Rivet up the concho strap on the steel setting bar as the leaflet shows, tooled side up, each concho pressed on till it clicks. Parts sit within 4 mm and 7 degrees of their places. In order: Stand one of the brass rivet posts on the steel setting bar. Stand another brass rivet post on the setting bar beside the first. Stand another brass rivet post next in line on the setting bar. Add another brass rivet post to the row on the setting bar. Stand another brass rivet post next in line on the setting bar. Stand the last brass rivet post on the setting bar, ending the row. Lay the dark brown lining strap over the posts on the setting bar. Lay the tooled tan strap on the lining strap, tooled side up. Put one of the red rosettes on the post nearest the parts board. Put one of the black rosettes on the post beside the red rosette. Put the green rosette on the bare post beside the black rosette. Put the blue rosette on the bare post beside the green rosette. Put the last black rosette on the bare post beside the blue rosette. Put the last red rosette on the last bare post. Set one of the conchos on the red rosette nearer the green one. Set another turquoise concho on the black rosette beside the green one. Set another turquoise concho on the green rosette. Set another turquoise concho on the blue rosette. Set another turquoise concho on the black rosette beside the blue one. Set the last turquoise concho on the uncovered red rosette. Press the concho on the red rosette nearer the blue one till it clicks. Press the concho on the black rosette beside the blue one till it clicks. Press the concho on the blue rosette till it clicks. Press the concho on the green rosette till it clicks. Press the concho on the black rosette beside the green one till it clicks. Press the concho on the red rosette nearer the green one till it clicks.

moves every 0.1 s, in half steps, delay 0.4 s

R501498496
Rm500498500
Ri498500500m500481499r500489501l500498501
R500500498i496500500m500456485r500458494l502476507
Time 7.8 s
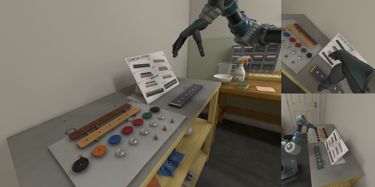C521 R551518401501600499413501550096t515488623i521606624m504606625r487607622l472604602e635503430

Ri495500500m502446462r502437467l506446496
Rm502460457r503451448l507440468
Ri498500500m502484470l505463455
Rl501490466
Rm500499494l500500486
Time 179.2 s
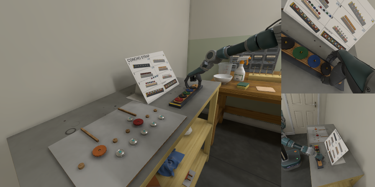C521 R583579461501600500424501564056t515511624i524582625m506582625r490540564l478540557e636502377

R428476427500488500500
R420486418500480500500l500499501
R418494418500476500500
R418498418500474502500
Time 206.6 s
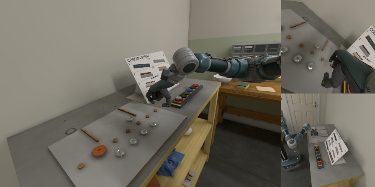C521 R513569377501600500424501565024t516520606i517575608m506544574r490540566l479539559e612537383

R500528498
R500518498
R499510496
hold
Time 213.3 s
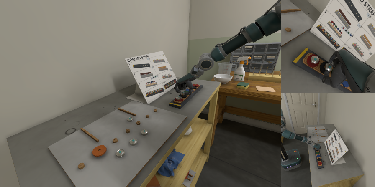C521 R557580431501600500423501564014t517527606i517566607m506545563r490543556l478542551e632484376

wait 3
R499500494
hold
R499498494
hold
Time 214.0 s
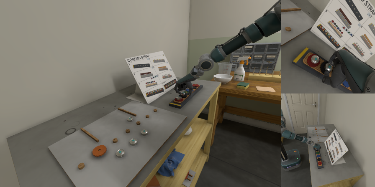C521 R557580431501600500423501564014t517527606i517566607m506545563r490543556l478542551e632485376

hold
R500500498
hold
R500502498
R499504496
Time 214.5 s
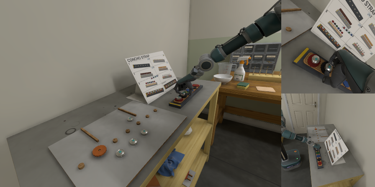C521 R557580430501600500424501564014t517527606i517566607m506545563r490543556l478542551e632484376

R499506496
R499506496
hold
hold
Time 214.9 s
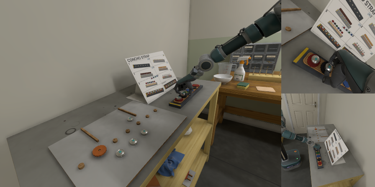C521 R557581431501600500423501564014t517527606i517566607m506545563r490543556l478542551e631485376

hold
R499500496t500503499i501497499
Rt501500500i500499500
Rt500499500i500501500
Rt500498500i500502500
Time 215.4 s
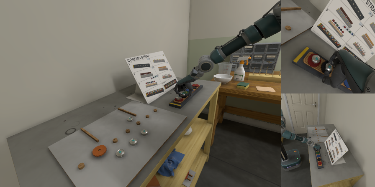C521 R557582431501600500424501564014t517527606i517566607m506545563r490543556l478542551e631486377

Rt499497500i500502500
Rt499497500i499503500
Rt499494500i499505500m500499504r500498503l500498502
Rm500498507r500499503l500499503
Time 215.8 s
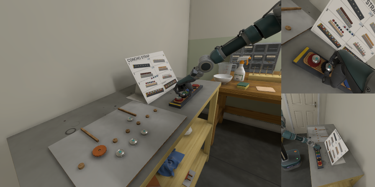C521 R557582431501600500424501564015t518526606i517568608m506545563r490543556l478542551e631486377

Rt500497500i500503500m500498508r500498507l501498506
Rm500500506l500500504
R499492496m500500504r500500503l500500502
R501482496r500500502l500500502
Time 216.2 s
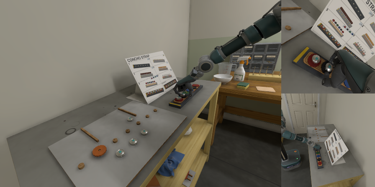C521 R557582431501600500424501564022t516521606i517572608m506545565r490542558l478541552e631486377

R501468496r500500502
R501456496m500500501
R484448486500498500500l500500501
R455448468500494500500
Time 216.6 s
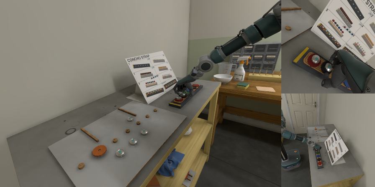C521 R557581431501600500424501564024t517519606i517574608m506543573r490541564l478540557e631486377

R431460451500488500500l500499501
R416478443500484500500r500499501
R409492440498482500500e479552527
R407498438498482500500l501500500
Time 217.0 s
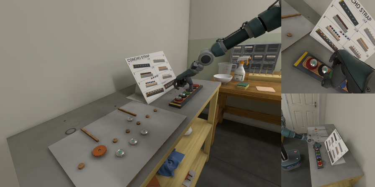C521 R554572429501600500423501564024t517519606i517574608m506543574r490541565l478540559e632481374

R420498442500484500500
R444498459502490502500
R460496471500492502500e495652509
R464496475500492502500
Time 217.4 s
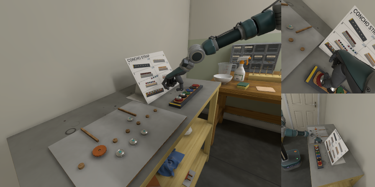C521 R536568418501600500416501554024t517519606i517574608m506543574r490540566l478539560e630486378

R462496475500492500500
R451498468502492500500
R431498453500486500500
R413498441500482500500
